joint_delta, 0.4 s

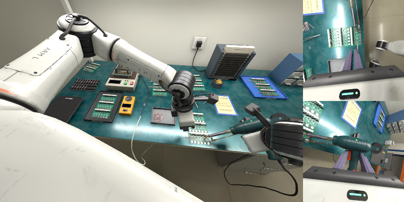R joints 111 41 -127 130 -129 83 -123, 472 -255 120, 56 -32 -76, 43 -68 60, 46. L joints 96 24 -108 111 -97 59 24, 409 2 72, 12 -24 -96, -90 -43 0, 7. Torso joints 307. Base. Head 27 50. Camera 139 35 522, 57 29 -76, 45 -89 0

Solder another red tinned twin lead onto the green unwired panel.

R502500501502502502500497 L529721460590468474511501 T499 B500500500 E499500
